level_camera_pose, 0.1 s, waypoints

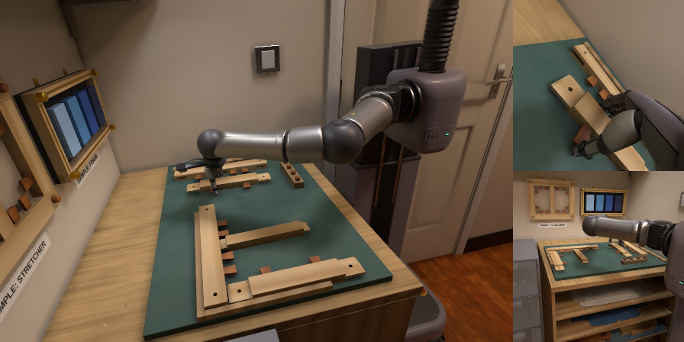R -159 421 727, -1 100 3, -19 -3 98, 58, tips 13 2 106, 18 73 106, 3 73 105, -11 73 102. Base. Camera 449, -4 46 88, 100 8 0
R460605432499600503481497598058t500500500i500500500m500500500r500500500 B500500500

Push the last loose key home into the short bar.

R460605432499600503481497598063t500497500i500504500m500503500r500503500
